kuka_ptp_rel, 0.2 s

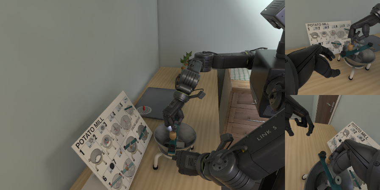R joints 92 -14 -86 74 71 -60 56, 433 292 1044, -18 19 -97, 75 67 -1, 0, tips 18 37 67, 14 42 105, 5 37 63, -8 34 56, -19 32 50. L joints 4 132 -51 112 31 43 110, 365 417 1035, 0 -64 -77, -100 0 0, 37, tips 12 -15 104, 20 -64 105, 5 -64 106, -8 -34 56, -18 -32 50. Torso joints 721. Base. Camera 339 841 1498, 33 -82 -47, -94 -33 -7

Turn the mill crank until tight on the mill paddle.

R: PTP_REL {A1 0.94, A2 0.21, A3 -0.97, A4 0.24, A5 0.97, A6 0.82, A7 0.43}
R: SET_index({index_x -0.2, index_y 1.1, index_z -0.6})
L: PTP_REL {A1 0.17, A2 -0.08, A3 -0.21, A4 0.17, A5 0.01, A6 -0.13, A7 -0.23}
L: GRIP(37.0)
SET_torso({t1 1.3})
